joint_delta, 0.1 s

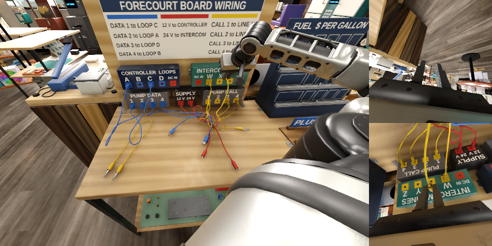R joints 89 100 -80 115 62 -72 53, 410 -539 233, 53 -37 -76, 57 82 0, 12. L joints 69 84 -56 129 68 -73 47, 445 329 242, 65 0 -76, 0 100 0, 27. Torso joints 443. Base. Head -40 43. Camera 104 -53 472, 56 -47 -68, -64 -77 0

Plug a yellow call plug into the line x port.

R485502484505478523523488 B500500500 E500500
